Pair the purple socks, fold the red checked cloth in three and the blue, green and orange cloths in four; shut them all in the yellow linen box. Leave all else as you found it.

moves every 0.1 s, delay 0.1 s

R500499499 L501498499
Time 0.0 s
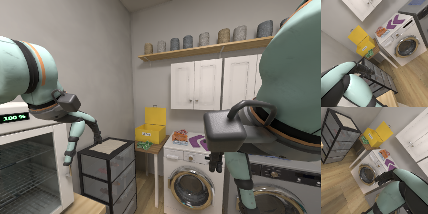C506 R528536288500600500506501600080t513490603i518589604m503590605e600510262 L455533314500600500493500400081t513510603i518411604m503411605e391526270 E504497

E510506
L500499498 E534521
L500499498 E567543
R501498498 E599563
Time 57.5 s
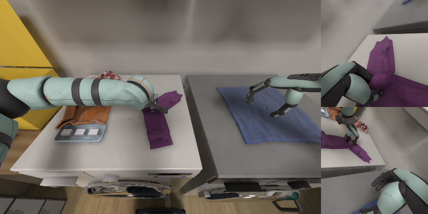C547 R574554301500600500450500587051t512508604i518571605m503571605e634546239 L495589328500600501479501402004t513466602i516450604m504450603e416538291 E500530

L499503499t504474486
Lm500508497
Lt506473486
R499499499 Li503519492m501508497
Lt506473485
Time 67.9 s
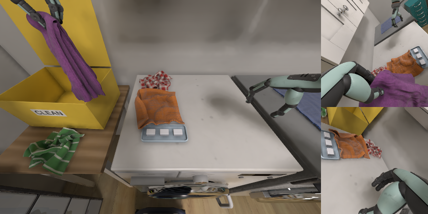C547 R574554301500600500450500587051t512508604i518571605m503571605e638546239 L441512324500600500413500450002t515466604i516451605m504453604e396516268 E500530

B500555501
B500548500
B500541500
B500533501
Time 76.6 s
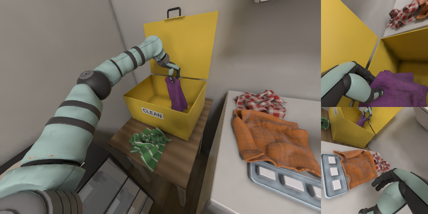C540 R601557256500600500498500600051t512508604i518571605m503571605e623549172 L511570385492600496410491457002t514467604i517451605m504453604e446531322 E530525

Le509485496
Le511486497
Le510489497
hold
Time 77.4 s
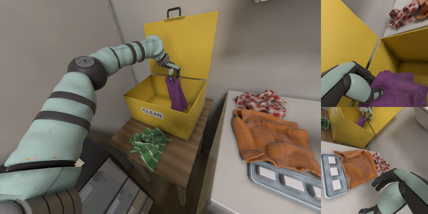C540 R601557256500600500498500600051t512508604i518571605m503571605e623549172 L511569385492600496410492457002t514467604i517451605m504453604e449522319 E530525

L494513499e497511504
L493516500e495514504
L493515500e494517505
L493515500e495517505
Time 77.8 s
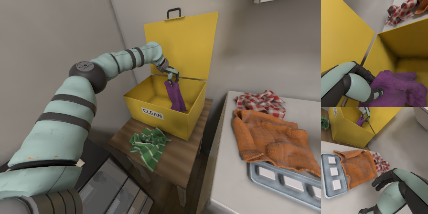C540 R601557256500600500498500600051t512508604i518571605m503571605e623549172 L509576385492600496410492457002t514467604i517451605m504453604e447525321 E530525

L493515500e496515504
L491514500e495515504
L490514500e494515503
L489513500e495511502
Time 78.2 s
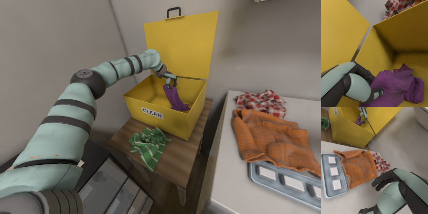C540 R601557256500600500498500600051t512508604i518571605m503571605e623549172 L506583386492600496410492457002t514467604i517451605m504453604e442531322 E530525

L489514500e496511502
L490514501
L490513501
L494507500
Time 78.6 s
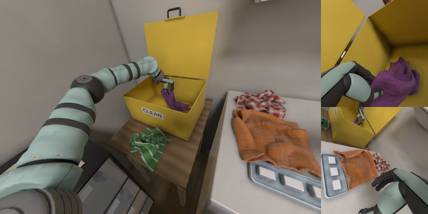C540 R601557256500600500498500600051t512508604i518571605m503571605e623549172 L502590387492600496410491457002t514467604i517451605m504453604e439535322 E530525

hold
L499498498
hold
hold
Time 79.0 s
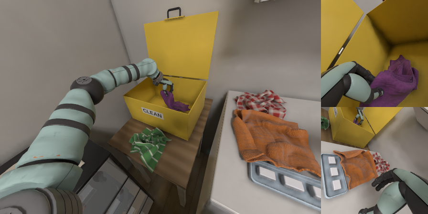C540 R601557256500600500498500600051t512508604i518571605m503571605e623549172 L501591387492600496410492457002t514467604i517451605m504453604e438536323 E530525

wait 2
L495502500
L491505501
L489507501
L489507501
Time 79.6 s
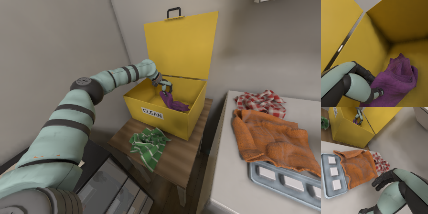C540 R601557256500600500498500600051t512508604i518571605m503571605e623549172 L499592387492600496410492457002t514467604i517451605m504453604e437537323 E530525

L490506500
L490506500
L489506501
L489507502
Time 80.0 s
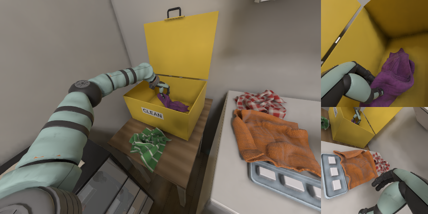C540 R601557256500600500498500600051t512508604i518571605m503571605e623549172 L495596388492600496410492457002t514467604i517451605m504453604e434538322 E530525

L489507502
L489506501
L488506501
L488505502
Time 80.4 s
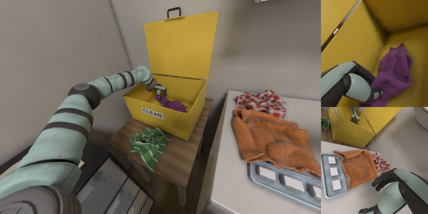C540 R601557256500600500498500600051t512508604i518571605m503571605e623549172 L490600389493600496410492457002t514467604i517451605m504453604e432541322 E530525

L488505502
L489505502
L493503501
hold
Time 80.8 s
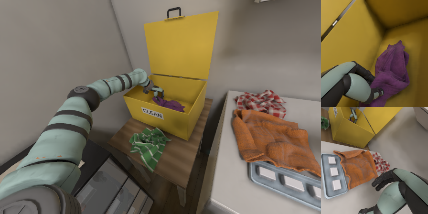C540 R601557256500600500498500600051t512508604i518571605m503571605e623549172 L485603391493600496410492457002t514467604i517451605m504453604e431543322 E530525

hold
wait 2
L500498498
hold
L500497498
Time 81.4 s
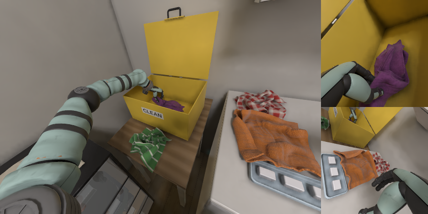C540 R601557256500600500498500600051t512508604i518571605m503571605e623549172 L485603391492600496410492457002t514467604i517451605m504453604e430543322 E530525

hold
hold
L500499499
hold
hold
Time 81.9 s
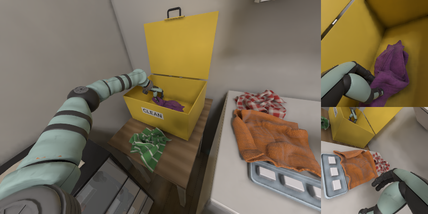C540 R601557256500600500498500600051t512508604i518571605m503571605e623549172 L485603391492600496410492457002t514467604i517451605m504453604e430543322 E530525

L499498498
L498498498t502476488i500518492m500507497
L498499499t500492497i501507497m500501499
Lt499503501i501500500m500497501
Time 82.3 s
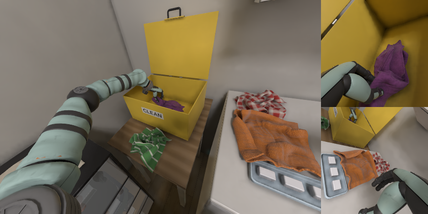C540 R601557256500600500498500600051t512508604i518571605m503571605e623549172 L484603391492600496410492457002t514467604i516451605m503453605e430543322 E530525

L499499498t499508501i502496500m500494501
L498499498t498505500i501498500m500497500
Lt499509500i501493500m500493500
L498498499t499503500i500498500m500499500
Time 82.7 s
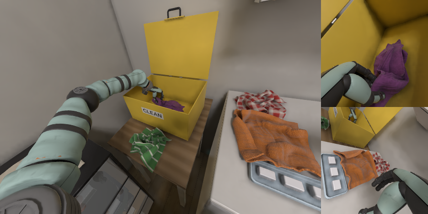C540 R601557256500600500498500600051t512508604i518571605m503571605e623549172 L484603391492600496410492457013t513473605i518448606m503448605e430543322 E530525

L498499499t500506500i499494500m500495500
Lt500501500i499499500m500499500
L499499498t500505500i500495500m500494500
L498499498t500501500i500499500m500498500
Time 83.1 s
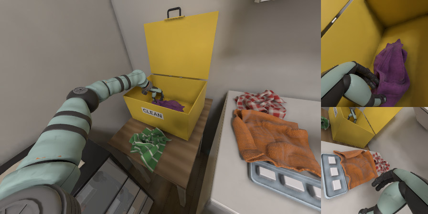C540 R601557256500600500498500600051t512508604i518571605m503571605e623549172 L483604391492600496410492457022t512478605i518443606m503444605e429543322 E530525

Lt500506500i500494500m500494500
L498498499t500501500i500499500m500499500
L498499499t500506500i500494500m500494500
L498499498t500501500i500499500m500499500
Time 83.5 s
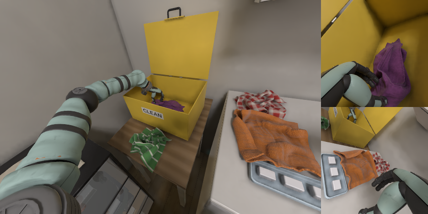C540 R601557256500600500498500600051t512508604i518571605m503571605e623549172 L483604391492600496410492457030t512482605i518439606m503439605e429543322 E530525

Lt500506500i500494500m500494500
L498498499t501506500i500495500m500495500
L498497499
L499495499
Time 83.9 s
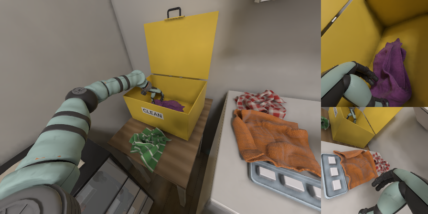C540 R601557256500600500498500600051t512508604i518571605m503571605e623549172 L482604391492600496410492457042t513488605i518434606m503433605e429543322 E530525

L501486498t500501500e505492501
L502477498
L503474498
L503474497
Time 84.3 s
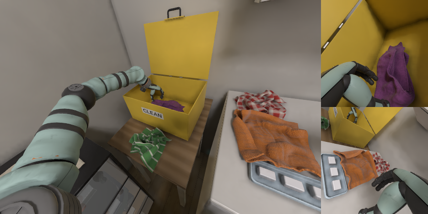C540 R601557256500600500498500600051t512508604i518571605m503571605e623549172 L483597390493600496410492457045t513490605i518432606m503432605e429540321 E530525

L503474498
L503473498
L504469496
L506463493
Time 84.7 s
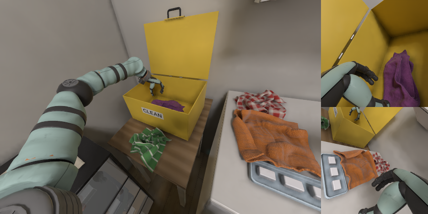C540 R601557256500600500498500600051t512508604i518571605m503571605e623549172 L485586390492600496410492457045t513490605i518432606m503432605e429535321 E530525

L507460492
L507461492e509482499
L507462493
L507462491
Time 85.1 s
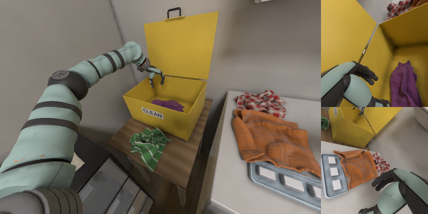C540 R601557256500600500498500600051t512508604i518571605m503571605e623549172 L488570387492600496410492457045t513490605i518432606m503432605e430528319 E530525

L507465481
L507468471
L507470466
L506472467
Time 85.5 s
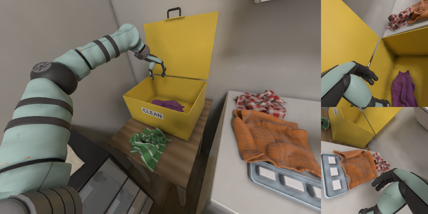C540 R601557256500600500498500600051t512508604i518571605m503571605e623549172 L491555378492600497410492457045t513490605i518432606m503432605e427521316 E530525

L503483480
L501494493
hold
hold
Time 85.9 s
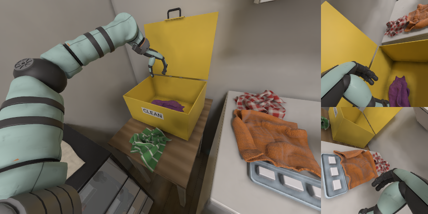C540 R601557256500600500498500600051t512508604i518571605m503571605e623549172 L493550371492600496410492457045t513490605i518432606m503432605e424517313 E530525

hold
hold
E491500
E468498
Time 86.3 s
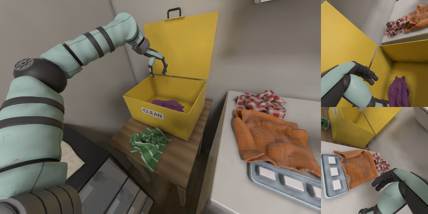C540 R601557256500600500498500600051t512508604i518571605m503571605e624549172 L492549371492600496410492457045t513490605i518432606m503432605e424517313 E530525

E435496
E404493
E383492
E377492
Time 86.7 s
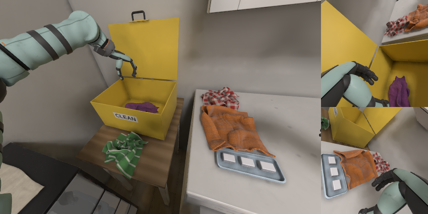C541 R589557282500600500471500596051t512508604i518571605m503571605e634549208 L452549363494600494426492433045t513490605i518432606m503432605e402517288 E513524

E390493
E418495
hold
hold
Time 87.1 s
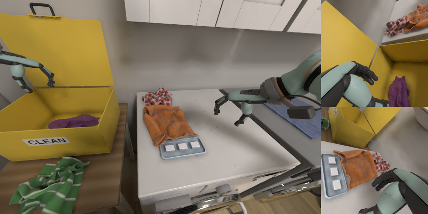C539 R557557313500600500433500574051t512508604i518571605m503571605e629549264 L400549329497600492461492408045t513490605i518432606m503432605e386517240 E487522

hold
hold
hold
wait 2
R496501510500499500500 L517501501501502500500
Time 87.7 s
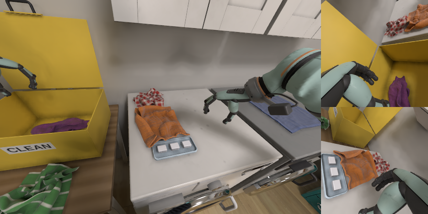C539 R553557315500600500430500572051t512508604i518571605m503571605e627549269 L395549325497600492464492407045t513490605i518432606m503432605e385517235 E485522

R491503521500498500500 L533504504502503499500
R489504526501497500500e485508524 L538505506502504499500e506496509
R489505527501497500500e482514526 L539504506503504499500
R489504526501497500500e481514525 L539504505503504499500
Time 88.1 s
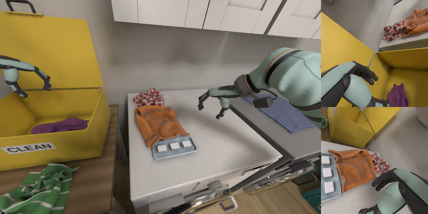C539 R550559323500600499428500570051t512508604i518571605m503571605e624550276 L407551327498600494461494408045t513490605i518432606m503432605e386516237 E485522

R489503525e480514523 L538504504502504498500
R489504525501498500500 L538504504503504498500
R488504525501497500500t500501500i500499500m500499500 L538504505503504498500t500499500
R488505525501496500500 L535505510501504499500
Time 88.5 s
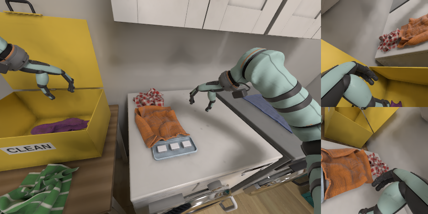C539 R545561334500600500426500567051t512508604i518571605m503571605e615555285 L424554330499600499455498411045t513490605i518432606m503432605e389515241 E485522

R488504525500496500500t500502500i500497500m500497500 L531506516500505500500i500501500m500501500
R488504525500497500500t501506500i500497500m500499500 L530506518501505500500
R487504525501496500500t500503500m500498500 L530505518501504499500
R487504524501496500500t501506500i500496500m500498500 L529505517500504499500t500495499i500503499m500502499
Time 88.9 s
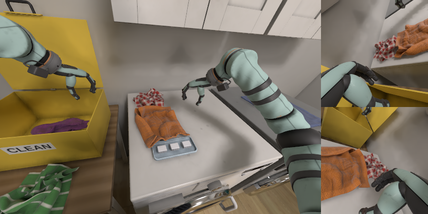C539 R540564346500600499422501562047t512510604i518569605m503569605e606558293 L439557336499600499449499414044t513489605i518433606m503433605e395516250 E485522

R487504524501497501500t501513498i500491499m501494499 L529505517501505500500t500498500i500501500m500502500e523505524
R488504525501496500500t500500501i500499500m501500500e472508515 L529506518501505500500t500495500i500504500m500502500
R488504524501496500500t500506500i500495500m500497500e470506515 L529506518501504500500t499500500i500500501m500499500
R486504523501496500500t499495501i500502501m500499501 L525507518500504500500i500501500m500501500
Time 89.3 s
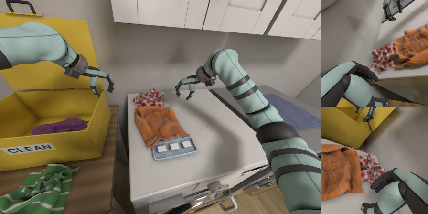C539 R535566358500600499418501557033t513519604i518563605m504566605e595561299 L452560345500600500443499418039t513486605i518435605m503435605e405518261 E485522

R485502521501496500500t500498500m500498500 L522506519501504500500t500501500
R484504520501496500500i500501500m500499500 L520508518501504500500m500502500
R484504520501496500500t500499500m500498500 L519508518501504500500t500499500i500501500m500502500
R485504520501496500500i500499500 L519508519501503500500t500495500i500504500m500501500
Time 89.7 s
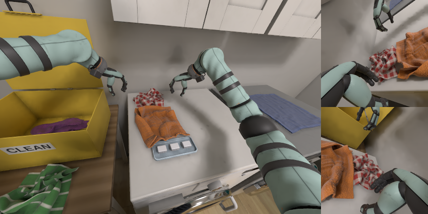C539 R528569368500600499414500552036t513515605i518564606m504565605e584560304 L462564353500600499438499422038t513486605i518436605m503435605e417523269 E485522

R486503518501496500500 L518507517501503500500t500499500i500501500m500501500
R491501510 L511504509
R497499502501499500500 L503500501t500501500
hold
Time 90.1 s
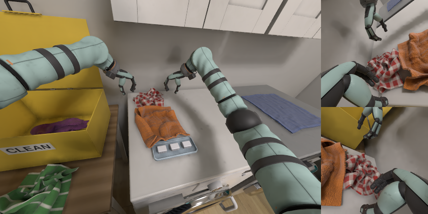C539 R523571375500600499412501547035t513515605i518563605m504563605e573557307 L470567361500600499435499424034t513484605i518438606m503437605e429529275 E485522

hold
hold
hold
hold
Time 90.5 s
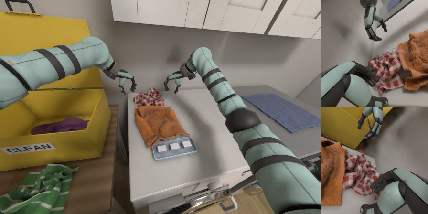C539 R523571376500600500412500547035t513515605i518563606m504563605e573557307 L470567361500600500435500424035t513484605i518437606m503437605e428529276 E485522

L499499497
hold
hold
hold
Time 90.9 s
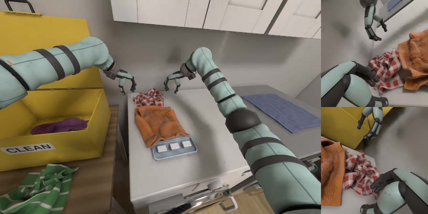C539 R523571376500600500412500547035t513515605i518563606m504563605e573557307 L469567361499600500435500424035t513484605i518437606m503437605e428529275 E485522

L502502499500494499500
L504505501500488499500t500499500m500501500
L505506501500485500500e508495502
L506506501500485500500i500501500m501500500e509494500
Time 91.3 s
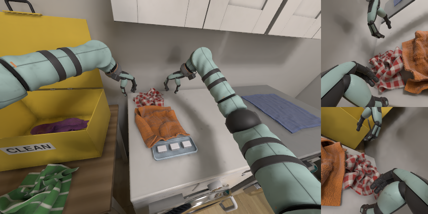C539 R523571376500600500412500547035t513515605i518563606m504563605e573557307 L471569362500600500444500417034t513484605i518437606m503437605e428528275 E485522

L506505501500485500500m500501500
L505505501500485500500t500499500m500500501
L505505501500485500500m500501500
L505506500500485500500i500501500
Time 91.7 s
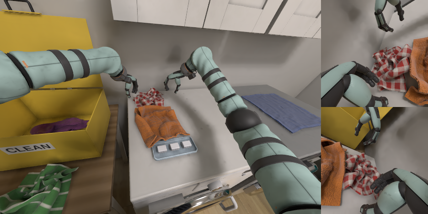C539 R523570375500600500412500547035t513515605i518563606m504563605e573557307 L473572363500600499465499406033t513483605i518438605m504438606e431524275 E485522

L505506500501486500500
L505506501501486500500
L505506501500485500500
L504507501500485500500t500499500i500501500
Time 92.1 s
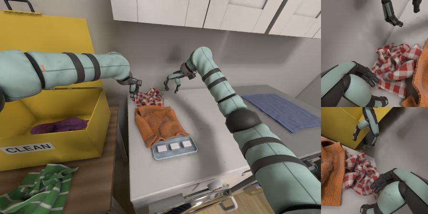C539 R523570375500600500412500547035t513515605i518563606m504563605e573557307 L476576364501600500487500401032t513483605i518439605m504438605e437522275 E485522

L504508500500486500500m500501500
L505508500500486501500
L505507500500486501500e523508503
L504508500501486500500e522508503
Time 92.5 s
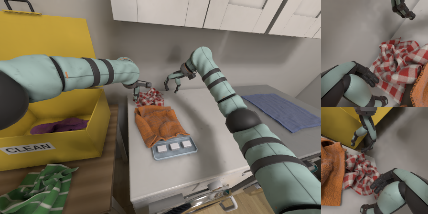C539 R523570375500600500412500547035t513515605i518563606m504563605e573557307 L478580365500600499509499400030t513482605i518440605m504439605e445522276 E485522

L502513499501489500500
L500517498500493500500i500499500
L499511498500496500500
L499503497
